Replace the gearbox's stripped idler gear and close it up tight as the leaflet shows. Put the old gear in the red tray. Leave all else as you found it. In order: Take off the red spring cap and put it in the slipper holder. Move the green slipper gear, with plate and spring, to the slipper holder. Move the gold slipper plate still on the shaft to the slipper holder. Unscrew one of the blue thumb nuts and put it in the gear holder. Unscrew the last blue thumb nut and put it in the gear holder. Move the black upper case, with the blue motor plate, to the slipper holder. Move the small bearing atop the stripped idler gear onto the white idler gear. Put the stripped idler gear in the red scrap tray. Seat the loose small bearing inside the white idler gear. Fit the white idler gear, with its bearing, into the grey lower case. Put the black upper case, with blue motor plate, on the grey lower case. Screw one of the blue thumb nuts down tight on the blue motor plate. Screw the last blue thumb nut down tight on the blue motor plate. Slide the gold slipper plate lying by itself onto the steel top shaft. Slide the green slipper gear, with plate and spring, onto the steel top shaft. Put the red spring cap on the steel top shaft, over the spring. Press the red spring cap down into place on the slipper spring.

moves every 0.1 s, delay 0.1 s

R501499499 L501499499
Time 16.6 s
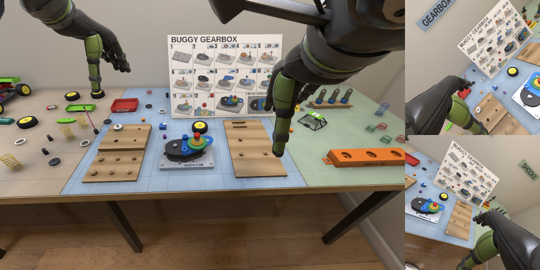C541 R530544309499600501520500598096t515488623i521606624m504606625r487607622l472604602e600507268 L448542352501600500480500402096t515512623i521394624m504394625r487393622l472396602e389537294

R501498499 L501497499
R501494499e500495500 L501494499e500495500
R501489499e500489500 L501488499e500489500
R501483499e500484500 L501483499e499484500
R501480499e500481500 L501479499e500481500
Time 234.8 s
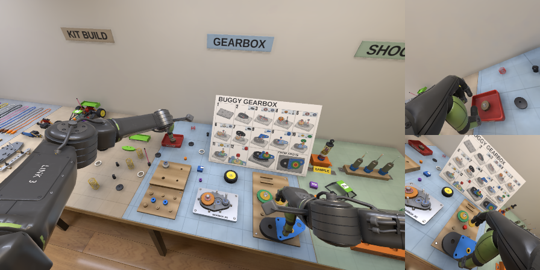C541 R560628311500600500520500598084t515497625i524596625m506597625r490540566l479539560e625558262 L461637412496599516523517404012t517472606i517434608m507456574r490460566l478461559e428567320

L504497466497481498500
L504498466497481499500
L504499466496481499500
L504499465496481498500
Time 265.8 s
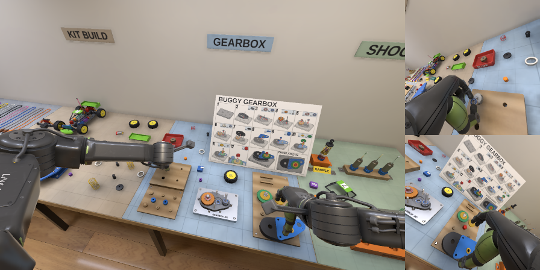C541 R560628312500600500520500598084t515497625i524596625m506597625r490540566l479539560e625558262 L459646371497600506549507413005t518468607i518440608m507455563r490458556l478458551e410568313

L495498506500495500500
L498499502
hold
hold
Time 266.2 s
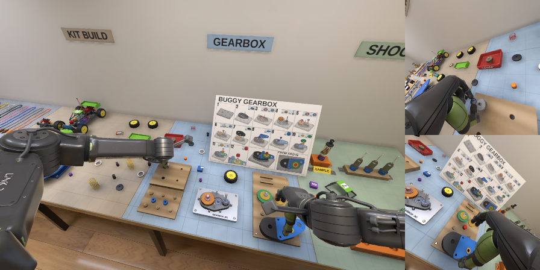C541 R560628312500600500520500598084t515497625i524596625m506597625r490540566l479539560e625558262 L457646374497600506555506417005t518468607i518440608m507455563r490458556l478458551e411568313

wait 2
L502500499500500496500
L504501499500500492500
L503503499501500492500
L502503499501500495500
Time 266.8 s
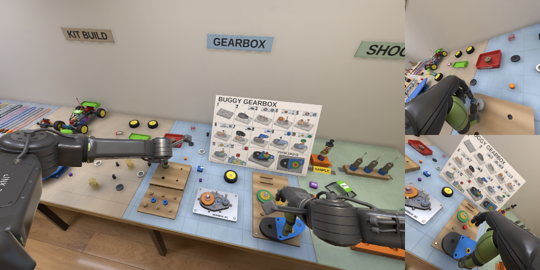C541 R560628312500600500520500598084t515497625i524596625m506597625r490540566l479539560e624558262 L458647374502600506555503416005t518468607i518440608m507455563r490458556l478458551e410569312

hold
hold
L500499499
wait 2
L499500499
L499501499
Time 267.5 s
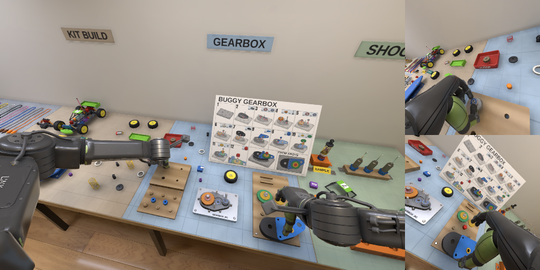C541 R560628312500600500520500598084t515497625i524596625m506597625r490540566l479539560e625558262 L459648374507600506555502416005t518468607i518440608m507455563r490458556l478458551e409570312

L500502499
hold
L500502499
L500502499
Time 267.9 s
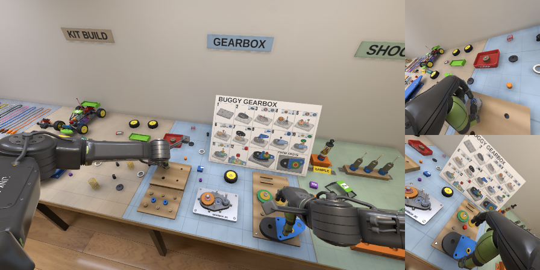C541 R560628312500600500520500598084t515497625i524596625m506597625r490540566l479539560e625558262 L459649374507600506555502416005t518468607i518440608m507455563r490458556l478458551e409570312

L500502499
L500499499
hold
hold
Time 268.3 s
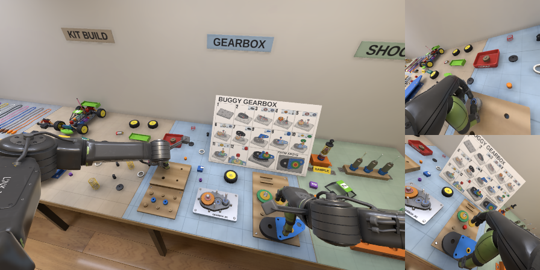C541 R560628312500600500520500598084t515497625i524596625m506597625r490540566l479539560e625558262 L459649374507600506555502416005t518468607i518440608m507455563r490458556l478458551e409570312

hold
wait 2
L500500499t500493496i502508495r500499500
L500502499i502509495
L500503499
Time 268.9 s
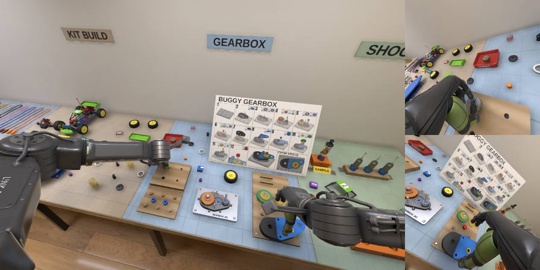C541 R560628312500600500520500598084t515497625i524596625m506597625r490540566l479539560e625558262 L459649374507600506555502416005t518468607i518440608m507455563r490458556l478458551e409570312

L500504499
L500505499
hold
L499505499
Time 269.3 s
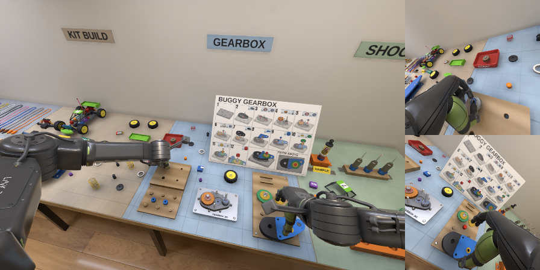C541 R560628312500600500520500598084t515497625i524596625m506597625r490540566l479539560e624558262 L459650375507600507555502417005t518468606i519440608m507455563r490457556l478458550e409571312

L499505499499500500500
hold
L499505499
hold
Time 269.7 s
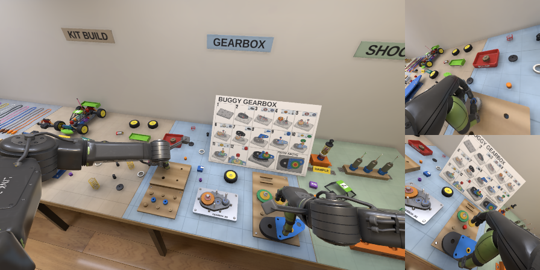C541 R560628312500600500520500598084t515497625i524596625m506597625r490540566l479539560e624558262 L459650375507600506555501416005t518468606i519440608m507455563r490457556l478458550e409571312

hold
Lt500492496i502511494
L499506498499500501500t500489495i502514493
L500508498498500502500t500488494
L499508498497500503500
L499509498496500503500i503514492
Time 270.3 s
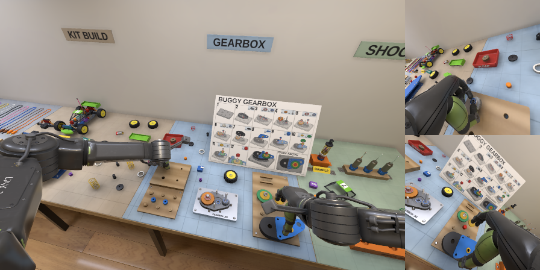C541 R560628312500600500520500598084t515497625i524596625m506597625r490540566l479539560e624558263 L459650375506600505555501416005t517468606i518440608m507455563r490457556l478458550e410571313

L499509498496500503500
L499509498496500503500
L500509499497500502500
hold
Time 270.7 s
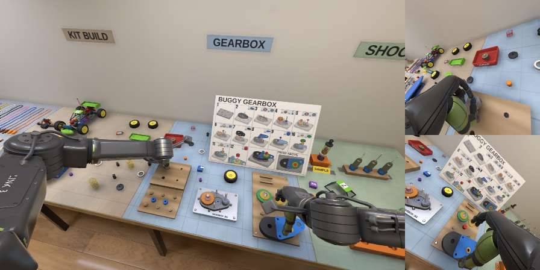C541 R560628312500600500520500598084t515497625i524596625m506597625r490540566l479539560e624558263 L459650375502600502555500417005t518468605i519439608m507455563r490457556l478458550e412571314

Lt502489495i502514493
L499509498
hold
hold
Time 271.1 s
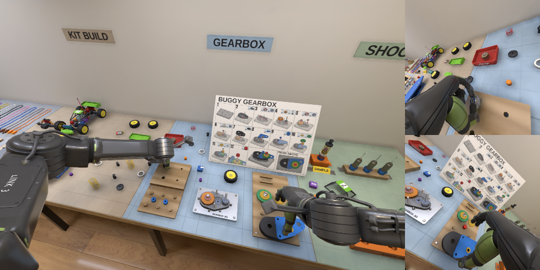C541 R560628312500600500520500598084t515497625i524596625m506597625r490540566l479539560e624558263 L459651375502600501555500417005t517467605i523439608m507455563r490457556l478458550e412571315

L499507500
hold
hold
L499504499
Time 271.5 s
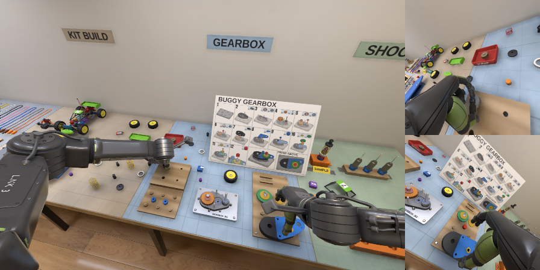C541 R560628312500600500520500598084t515497625i524596625m506597625r490540566l479539560e624558263 L459651375502600501555499417004t516467605i524441607m507455563r490457556l478458550e412571315

L499501498t503491496i496511496
L499499497t503492496i496510496
L499497496i497509496
L498496496t503493496
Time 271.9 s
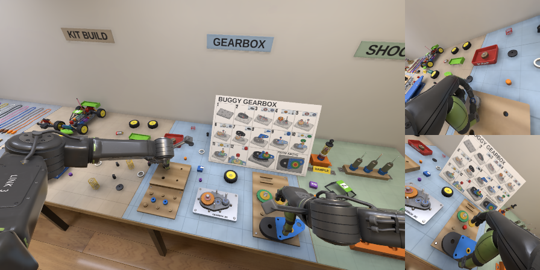C541 R560628312500600500520500598084t515497625i524596625m506597625r490540566l479539560e624558262 L459650373502600500555499416004t518467606i519441608m507455563r490457556l478458550e412570313

L498495498t501493495i501508496
Li501507497
L500496499
hold
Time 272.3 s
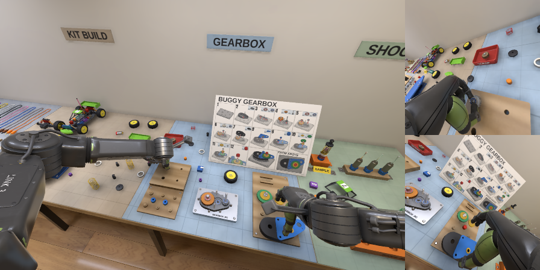C541 R560628312500600500520500598084t515497625i524596625m506597625r490540566l479539560e625558262 L459649373502600500555499417004t519467607i518441607m507455563r490457556l478458550e411570313

hold
hold
hold
hold
L500499499500500499500
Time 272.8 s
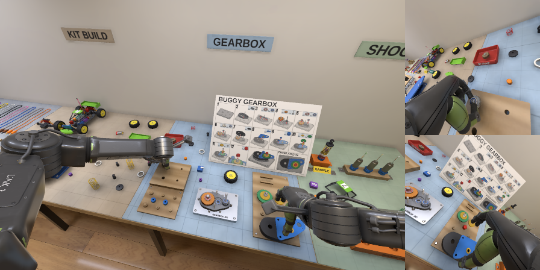C541 R560628312500600500520500598084t515497625i524596625m506597625r490540566l479539560e625558262 L459649373502600500555499417004t519467607i518441607m507455563r490457556l478458550e411570313

L500500500499500498500
L500501501499500498500
L500501501499500498500
L500499499500500500500t499493494i501506498
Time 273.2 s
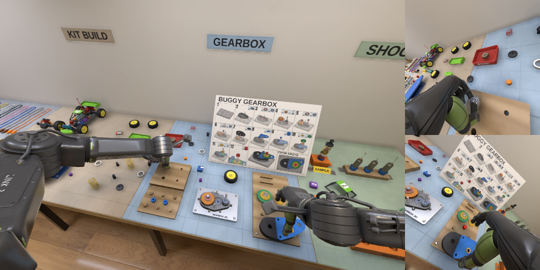C541 R560628312500600500520500598084t515497625i524596625m506597625r490540566l479539560e625558262 L459649373504600499555497417004t519467607i518441607m507455563r490457556l478458550e411570313

L499499498500500500500
hold
hold
hold
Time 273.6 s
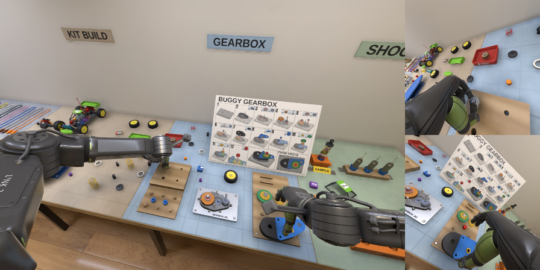C541 R560628312500600500520500598084t515497625i524596625m506597625r490540566l479539560e625558262 L459649373504600499555496417004t518467607i518441607m507455563r490457556l478458550e411570313

hold
L500499499499500499500t500494497i501506499
L500498499500500500500t500497498i500503500
L501497500503500503500t500501500i500499500
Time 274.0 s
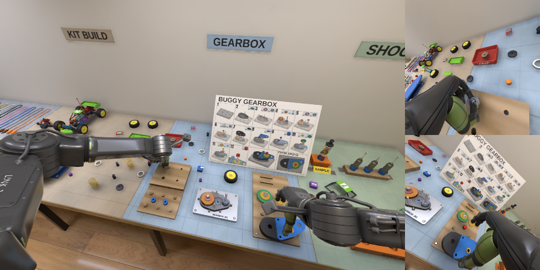C541 R560628312500600500520500598084t515497625i524596625m506597625r490540566l479539560e624558262 L459649373505600498555495417004t517467607i518441608m507455563r490457556l478458550e410569313

L502497500505500505500t501503500i500497499
L502496500505500505500t500505501i499496499
L502496500503500504500t500505500i499494500m500501504r500501502l500501501
L501498500502500502500t500502499m500502507r500502506l501502505
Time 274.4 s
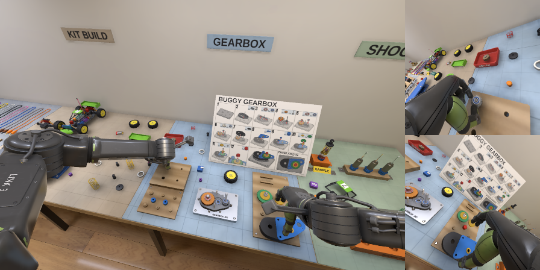C541 R560628312500600500520500598084t515497625i524596625m506597625r490540566l479539560e624558262 L459648373499600504555504417010t518471607i518437607m507455563r490457556l478458550e412570314

Lt500500499m500502507r500501505l500501504
Lm500500506r500501503l500500504
Lm500499504r500500502l501501504
Lm500499503r500500502l501501504
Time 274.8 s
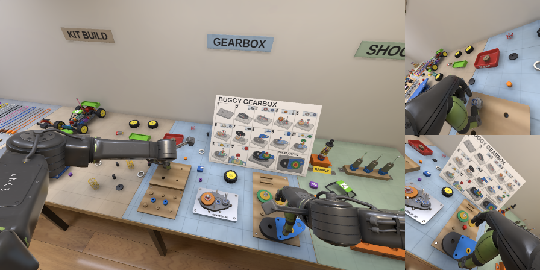C541 R560628312500600500520500598084t515497625i524596625m506597625r490540566l479539560e625558262 L459648374497600505555506417012t518472606i517434608m507457572r490459561l478460556e413570314

Lr500500502
L500498499r500500502l500500502
Lr500500502
hold
L500499499r500501501
Lt500495500i501505500r500501501
L499499499501500501500
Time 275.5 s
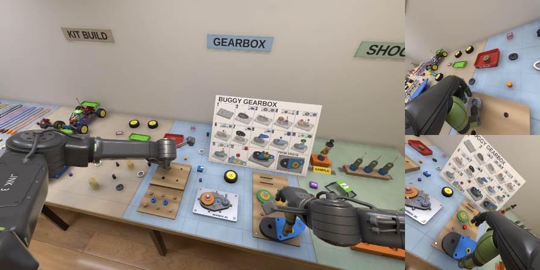C541 R560628312500600500520500598084t515497625i524596625m506597625r490540566l479539560e625558262 L459648374497600505555506417012t518472606i517434608m507456574r490459565l478461560e413570314

Li501505500
L500499499500500501500i500505500
Lt500499500i500505500
Lt500498500i500505500
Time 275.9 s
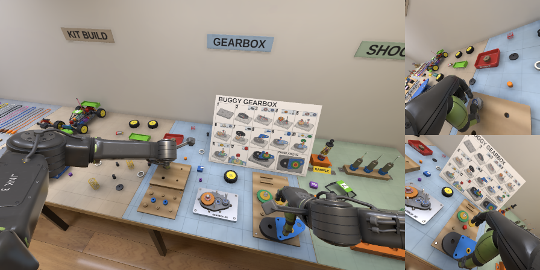C541 R560628312500600500520500598084t515497625i524596625m506597625r490540566l479539560e625558262 L459648374496600506555507417004t518467607i518441608m507456574r490460566l478461560e413570314

Lt500497500i501505500
Lt500497500i501505500
Lt500497500i501505500
L500500500t500497500i500503500
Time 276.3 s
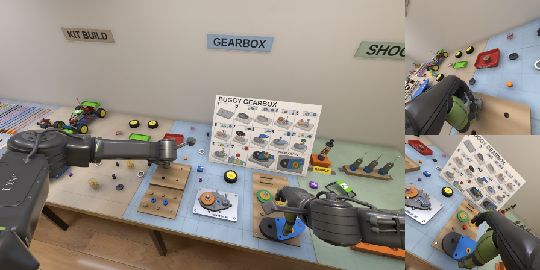C541 R560628312500600500520500598084t515497625i524596625m506597625r490540566l479539560e625558262 L459648374496600505555507417000t518464607i519447608m507456574r490460566l478461560e413570314

Lt500497500
Lt500496500
Lt500495500
Lt500499499i500501499
Lt501498498i501503498m500500499r500499498l501500498
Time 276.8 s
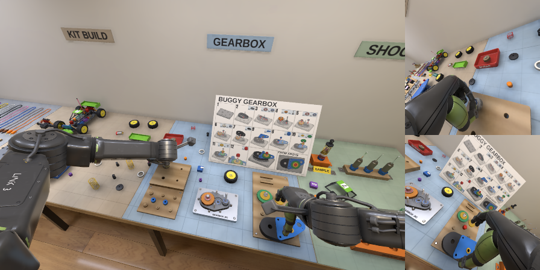C541 R560628312500600500520500598084t515497625i524596625m506597625r490540566l479539560e625558262 L459648374496600505555507417000t517460607i519448608m507456574r490460566l478461560e414570314

L499500498m500500497r500500497l501500497
L499503499r500500497
L500506499t500498499m500500497r500500497l500500498
L500506499m500500497r500499498l500499498
L500507498t500497499i500503499
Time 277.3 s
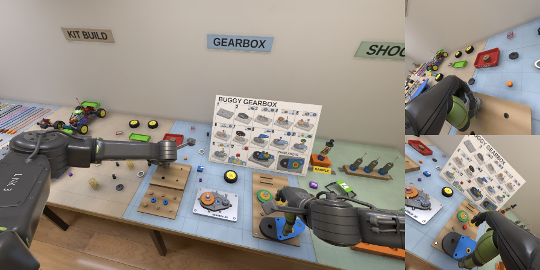C541 R560628312500600500520500598084t515497625i524596625m506597625r490540566l479539560e625558262 L459649374496600506555507417000t518460606i520449607m507456571r490460562l479461557e414570314

L499508498t501495498i501505498m500500498r500499498l500499498
L499508498t501494497m500500497r500499497l500499498
L499509498l500499498
L499509498m500500497r500499497l500499498
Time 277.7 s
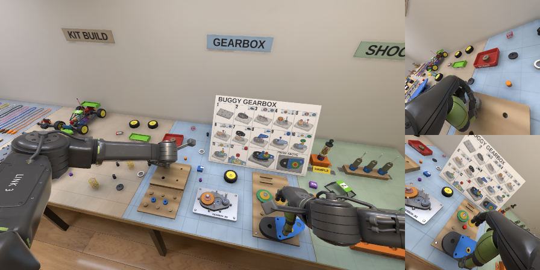C541 R560628312500600500520500598084t515497625i524596625m506597625r490540566l479539560e624558263 L459650375496600506555508417000t518460605i521450606m507456567r490459560l478459554e414571315

L499509497l500499498
Lm500499498
L498510497m500499498r499499499l500500499
hold
Li499505499
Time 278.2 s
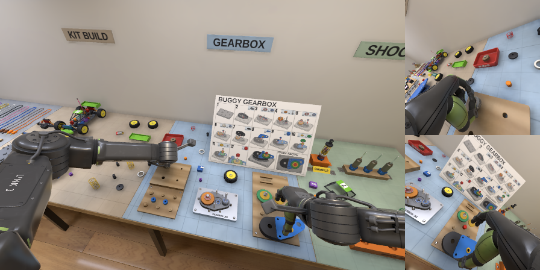C541 R560628312500600500520500598084t515497625i524596625m506597625r490540566l479539560e624558263 L459650375496600507555508417000t517460604i521450606m507455563r490457557l478458552e414571315

hold
Lr500500499
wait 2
L497506496
L497501495498499501500
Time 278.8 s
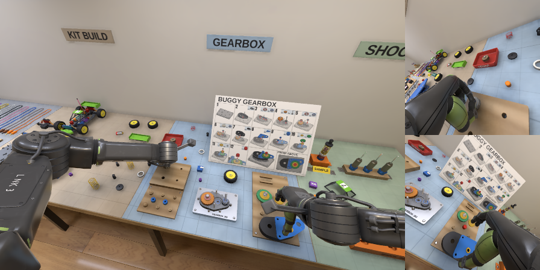C541 R560628312500600500520500598084t515497625i524596625m506597625r490540566l479539560e624558263 L459650375496600507555508417000t517460605i520450606m507455563r490457556l478458551e414571315

L497497495
L497494496
hold
Li501505497
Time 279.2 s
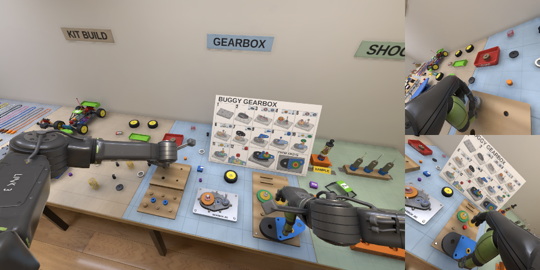C541 R560628312500600500520500598084t515497625i524596625m506597625r490540566l479539560e625558262 L459649373496600505555506417000t517460606i519450607m507455563r490457556l478458551e413570314

L500498499
hold
hold
hold
L501498500t501495498i501503498m500500501r500500501
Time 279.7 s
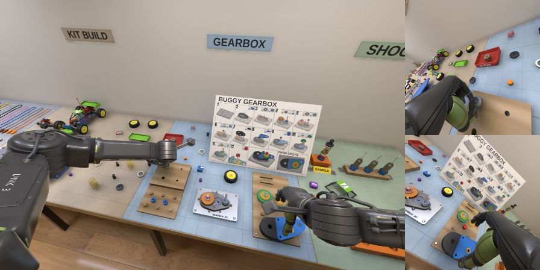C541 R560628312500600500520500598084t515497625i524596625m506597625r490540566l479539560e624558262 L459648373496600505555506417000t517460606i519450607m507455563r490457556l478458551e413570314

L502498502501501499500t501502500i500494500m500499503r500501504l501501503
Lt500511500i498485500m499501508r500502508l501503505
Lt500514502i498484501m499500508r500501506l500501504
Li498489501m500500506r500500503l500500502
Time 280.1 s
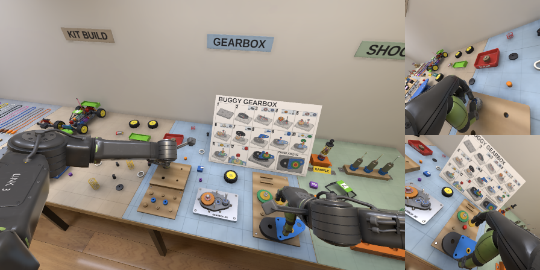C541 R560628312500600500520500598084t515497625i524596625m506597625r490540566l479539560e624558262 L459648374496600506555507417008t517469606i518437607m506456570r490459563l478461556e413570314

Lt500504500m500501504r500500502l500500502
Lm500501503r500500502
hold
Lr500500502l501500502
Lr500501501
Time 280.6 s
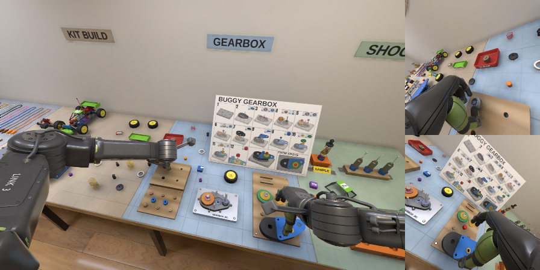C541 R560628312500600500520500598084t515497625i524596625m506597625r490540566l479539560e624558262 L459648374496600506555507417014t517473606i517433608m506456574r490459566l478461559e413570314

Lt500498500i500501500r500501501
L499501499t500497499i500503499m500500499r500500499
L499504499t500498500i500503500m501500500r501500500
L499505499t500499499i500502499m500500499r500500499
L500504499t500499500i500501500m500500501r500500501
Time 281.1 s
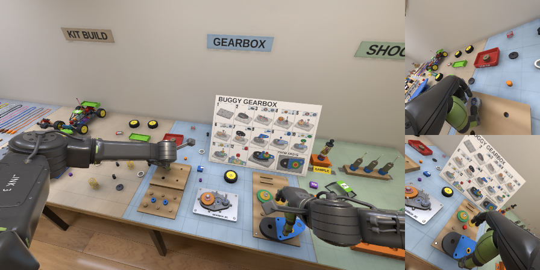C541 R560628312500600500520500598084t515497625i524596625m506597625r490540566l479539560e625558262 L459650374496600506555507417010t517471606i517435608m507456574r490460566l479461559e413570314

L500502499i500502499m499500500r499500500
Lt500501500i500500501m500500501
Lt500500501
hold
hold
hold
Li500500499
L500498499
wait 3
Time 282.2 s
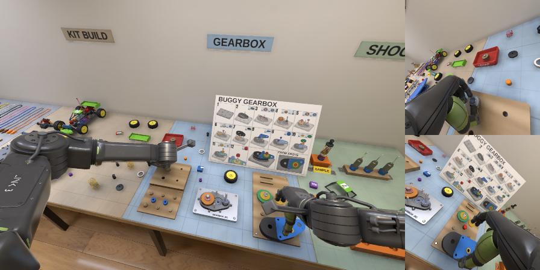C541 R560628312500600500520500598084t515497625i524596625m506597625r490540566l479539560e625558262 L459650374496600506555507417009t517470607i518435607m506457574r490460566l479461559e414571314

hold
L499500500
hold
L500501499
hold
L500501499
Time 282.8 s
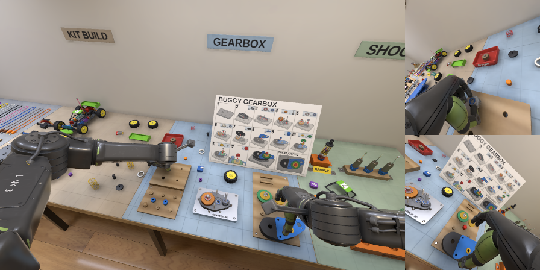C541 R560628312500600500520500598084t515497625i524596625m506597625r490540566l479539560e625558262 L459651374496600506555507417009t517470607i518435607m506457574r490460566l479461559e414571314

hold
hold
Lt500501500
Li500500501
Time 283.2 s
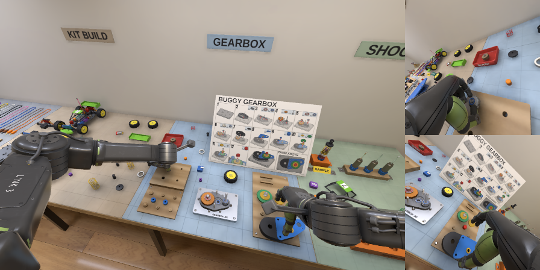C541 R560628312500600500520500598084t515497625i524596625m506597625r490540566l479539560e624558262 L459651374496600506555507417009t517470606i518435607m506457574r490460566l479461559e414572314

hold
hold
Li500501500
Lt500496500i500505500
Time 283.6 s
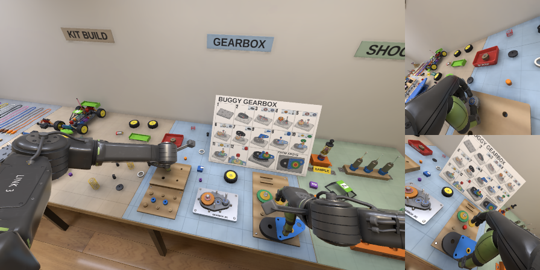C541 R560628312500600500520500598084t515497625i524596625m506597625r490540566l479539560e624558262 L459651374496600506555507417009t517470606i518435608m506457574r490460566l479461559e414572314

hold
Li500505500
L500501499t500501500i500501499
Lt501498499i501504498m500500498r500500499l500500499
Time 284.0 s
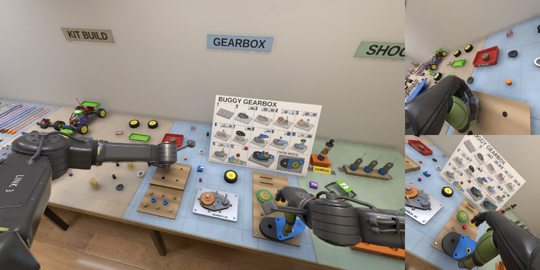C541 R560628312500600500520500598084t515497625i524596625m506597625r490540566l479539560e624558262 L459651374496600506555507417005t517468606i518439608m506457574r490460566l479461559e414572314

L500500499t501495498i501506497m500500497r500500497l500500497
Lt501494498i501506497m500500497l501500497
Lt500494497i501507497m500500497r500500497
L499500499m500500497r500500497l501499498
